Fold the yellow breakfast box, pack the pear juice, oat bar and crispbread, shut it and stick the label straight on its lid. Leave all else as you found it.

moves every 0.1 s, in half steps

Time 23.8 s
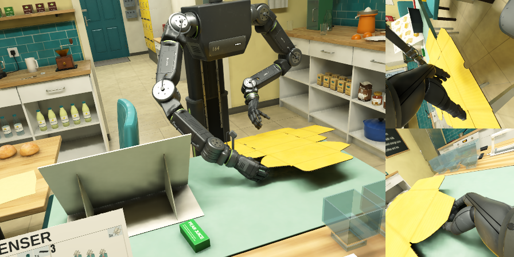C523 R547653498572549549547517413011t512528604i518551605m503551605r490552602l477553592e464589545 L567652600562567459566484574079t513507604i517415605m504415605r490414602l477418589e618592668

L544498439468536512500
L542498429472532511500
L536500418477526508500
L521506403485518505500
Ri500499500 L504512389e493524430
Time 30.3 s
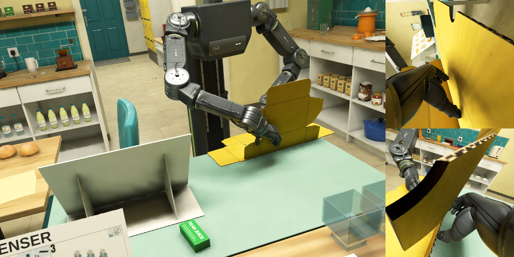C523 R555644532489589544597499525050t512507604i518569606m503569605r489569602l477571591e477577533 L573660571543558431582506556073t505501605i512417606m503415605r490414602l477416588e620593655

hold
hold
hold
R500500500t500501500i499499500
R500500498t500499500i499501500m500502500r500502500l500502500
R497502484510516500500t500495500i500505500m500505500r500505500l501503501
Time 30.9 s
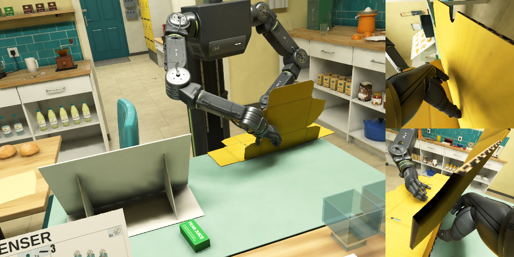C523 R555644531489589545597500525048t512509604i517569606m503570605r489570602l477572591e477577533 L573660571543558431582506557073t505501605i512417606m503415605r490414602l477416588e620593655

R494502467520536498500i500505500m500505500
R487504452530552497500
R484504446533560494500l500502499e472516513
R483504448535564492500e464518517
R480506455533566490500e457520518
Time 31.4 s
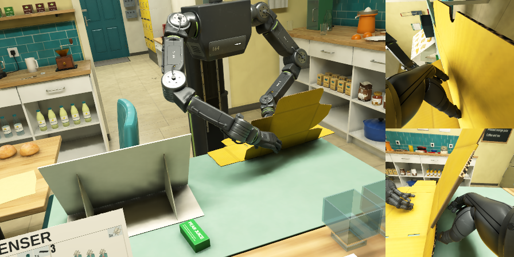C523 R554644523510577562599495489057t512504604i518574606m503574605r489574602l478574592e474579535 L573660571543558431582506557073t505501605i512417606m503415605r490414602l477416588e620594655

R477506463530566488500
R477506472528566485500
R474508480525564483500
R473508485525564481500
R470510489522564478500
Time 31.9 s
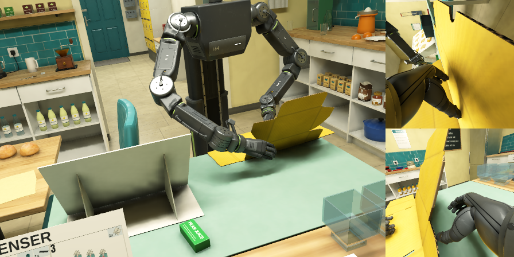C523 R550645517546562563584492447057t512504604i518574606m503574605r489574602l478573592e462585541 L573660571543558431582506556073t505501605i512417606m503415605r490414602l477416588e620594655

R468512492522566474500
R464516494519566472500e446560597
R463518497517566470500e461572619
R462518501515566469500e481580640
R460520503512566467500e499578653
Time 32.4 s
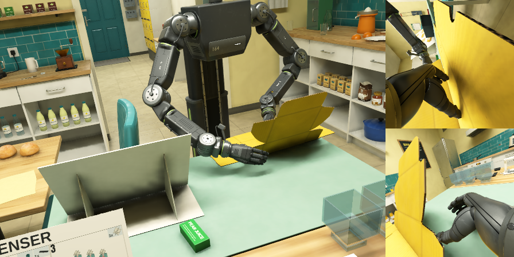C523 R545647516580543542551487415057t512505604i518574606m503574605r489574602l478573592e453596560 L573660571543558431582506556073t505501605i512417606m503415605r490414602l477416588e621594655

R463518521510552474500e502560636
R473514541507532484500
R482506560507512495500
R488500569509498503500
R495498572511492506500t501499500
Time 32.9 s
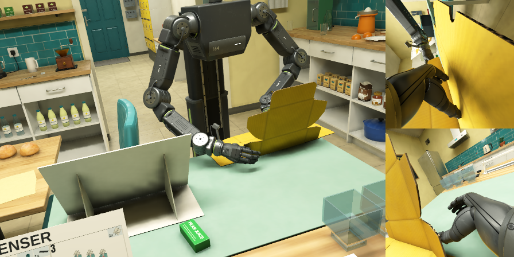C523 R541648524589535530535489407056t512505604i518574606m503574605r489574602l478573592e450603579 L573660571543558431582506556073t505501605i512417606m503415605r490414602l477416588e620594655

R503496571511488506500
R518494566513488506500
R533492561511488506500
R548496552512488508500t502497500
R558498542512488508500t501501500i500499500m500498500r500498500l499501500
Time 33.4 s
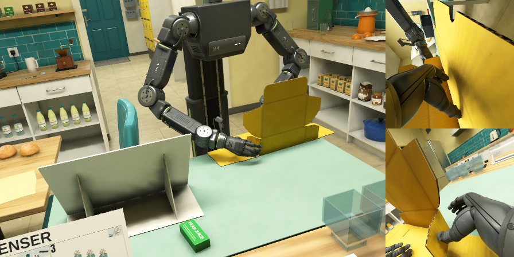C523 R545647536584537539543498410056t512505604i518574606m503574605r489574602l478573592e444600578 L573660571543558431582506556073t505501605i512417606m503415605r490414602l477416588e620594655

R552504529512488508500t501508500i500494500m500493500r500493500l499495500
R538512518510490508500t500512500i500489500m500488500r500488500l499490500
R526516511507492507500t500512500i500489500m500488500r500488500
R520516509505494505500t500504500i500495500m500496500r500495500l500497499
R520510509505496503500t501515497i500493499m500498499r500498500l500499499
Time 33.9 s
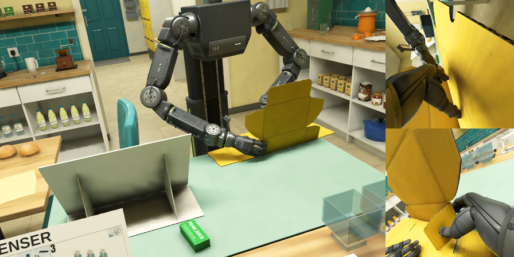C523 R552650540580538546548506412035t513516604i518564606m503563605r489562602l477564592e448599571 L573660571543558431582506556073t505501605i512417606m503415605r490414602l477416588e620594655

R520508509t501517496i500493499m500499499
R521504506t501519496i500489498m500494499r500499500l500498500
R524502508i500487497m500493499r500495500l500495500
R526500508500498500500t501510497i500485496m500493499r500493500l500493500e515500483
R526498508t501509497i500487497m500494499r500493500l500493500e515500483
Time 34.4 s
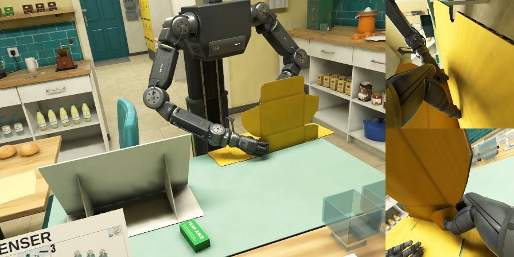C523 R556651541580538547548507413009t513533601i518554603m503556604r489558602l477559591e451600569 L573660571543558431582506556073t505502605i512417606m503415605r490414602l477416588e621594655

R521498504t501509497m500495499r500495500l500495500e512500486
R514498501t501510496i499493498m500495499r500496500l500496500e509500492
Rt502512495i499491497m500495499r500497500l500497500
R510500500t503514494i500490497r500497500
R510500500t503515494i500489497m501495499r500497500l500498500
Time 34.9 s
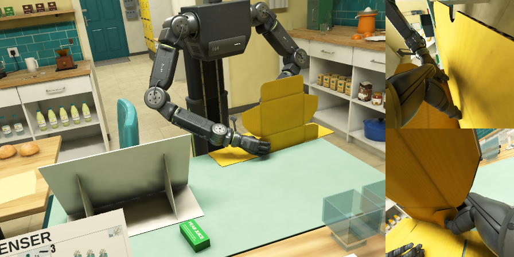C523 R558650541579538548549507413004t512535601i517550603m503551604r489552602l477553591e452600567 L574660571543558431582506557074t506503604i512419606m503415605r490414602l477416588e620594655

Rt503516493i500488496m501494498r501495498l500498500
R508500501t503518492i499487496m501493498r501495498l500498500
R508500501t503520491i499486495m500493497l500498500
R508504501t504521490m500492497
R507510503t504523489i500485494r500497499l500498500
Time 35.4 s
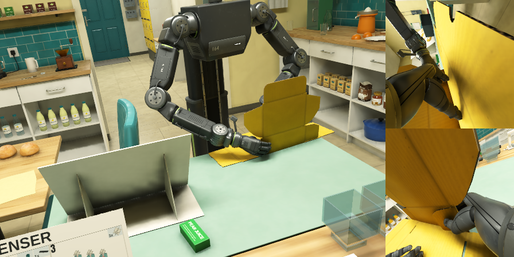C523 R559650540580537548549507413003t513535602i516550604m504550604r490549602l477550591e453600567 L574660571544558431582506557074t506503604i512419606m503415605r490414602l477416588e620594655

Rt504524488i501483493m500491496
hold
R507508507t503525486i499482492m500490496r500497499
Rt501527485
Rt501528483r500497499
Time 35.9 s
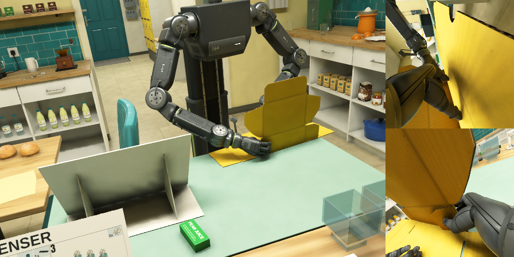C523 R558651539580537548549506413002t515534602i520549604m503549604r490549601l477548591e453600568 L574660571544558431582506557074t506504604i512420606m503415605r490414602l477416588e620594655

Rt501529483i496482492m501490495
Ri497481491r500497499
Rt502529482i497480490m501489494r500496499
hold
Rt502530481i500478489m501488493r501496498
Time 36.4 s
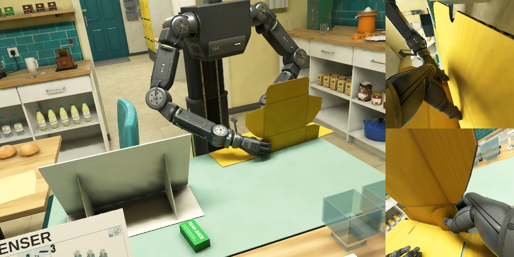C523 R559651539580537547549506413001t515535602i517550604m502549604r489548602l477548591e453600567 L574660571544558431582506557074t506504604i512420606m503415605r490414602l477416588e620594655

hold
Rt502531480i500477489m502488493r501495498 L502506502
R503506508 L502502502
R501508506 L502496502
R499508506 L500492502
R497506507 L500490502
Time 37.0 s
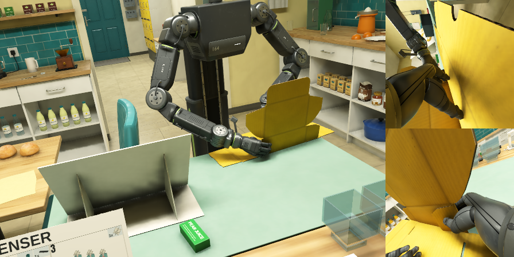C523 R559651539580537548549506413001t514535602i517550604m501548603r490548601l477548591e453600568 L574659571544559432582505557075t509504605i515418606m503415605r490414602l477416588e621593655

R497502507t502531480i500477488m503487492 Lt504502500
R497498507 L500494502
Rt501530480
Rm498488493 Lt501499501
Rt500527484i499480490m497489494r500497499 Lt501498501i501500500m500501500
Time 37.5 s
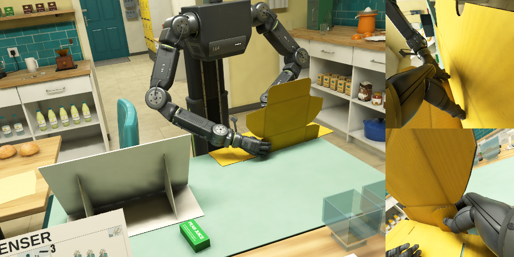C523 R559651540579537548549507413002t514535602i517549604m506549603r490547601l477548591e453600567 L574659571544559432582505557078t512506605i517416606m504415605r490414602l477416588e621593656

Rt498520490i499484493m498491495r500498499 Lt501501500i501499500m500499500
Lm500499500
Rt499521489m500491495
Rt500526486i501481491m500489494
R498500500t501529482i502479489m500488493r501497499
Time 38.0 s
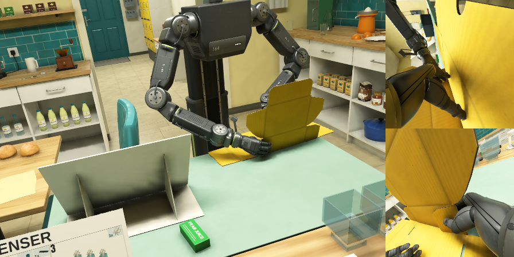C523 R558651540579537548549507413002t513534602i518549605m504548603r489546601l477548591e453600567 L574659571544559432582505557079t513506604i518415606m503414605r490414602l477416588e621593656

Rt502531481i500478489 L498500500
Rt501529482i498480489
Rt501531481i499478489m500488493
Rt501529482i498480490 L498500500
Rt501531481i499479489
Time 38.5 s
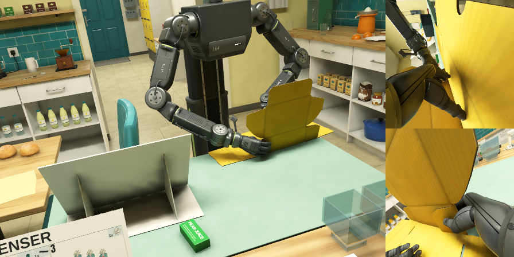C523 R558650540579537548549507413002t513534602i518549604m503548603r490546601l477548591e452600567 L574659571544559432582505557079t513507604i518415606m503414605r490414602l477416588e621593655

Rt499524487i499482492m501490494r500499499
Rt498521489i499484493m501491495
Rt498520490r500499500
R489500486500498500500t499524487i498483492m500490494 L485500484500498500500
R475498462500496500500t500528484i497481491m500489494r500498499 L467500463500496500500
R461498440500492500500t501532480i497479489m501488492r500497499 L451500444500492500500
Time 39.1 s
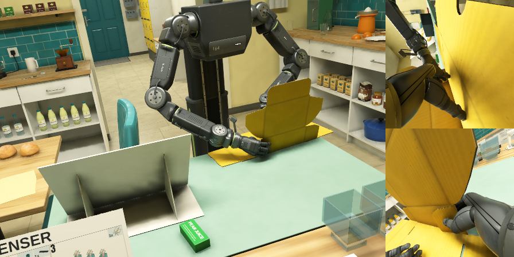C523 R557650538579538549550507414002t513534603i519549605m502547603r490546601l477548591e452599566 L572659569544559432582505558080t512507604i518415606m503414605r490414602l477416588e620594654

R450500428500492500500t500528484i498481491m502489494 L442500435500490498500e452538439
R448500424498490500500t498521490i499484493m502491495r500499500 L437500432500490500500
R448500426498490500500t498520490 L437498432500490500500
R450498424498490500500t498521489i500483492 L437498430500492500500t501499500i500499499
R450498426500490500500t499523488i501482492r500498499 L437498430500492500500
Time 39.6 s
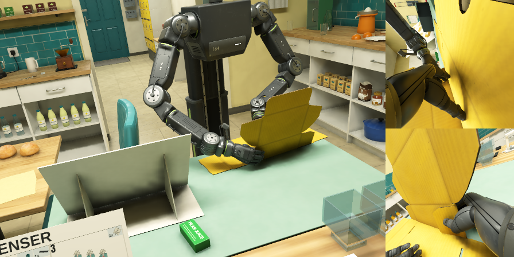C523 R549651525576538553555507417002t513534603i515550604m502546602r490545601l477548591e453597561 L562659557548558435578505562080t512507604i518415606m503414605r490414602l477416588e609602642

R461498440t498521489i502483492m502492495 L452498446500494500500i500499499
R475498464t497521490 L470498467i500498499
Rt497523488i500482492 L486498488500498500500i501497498
Rt497520490i503483493 Li501496498
Li501495497
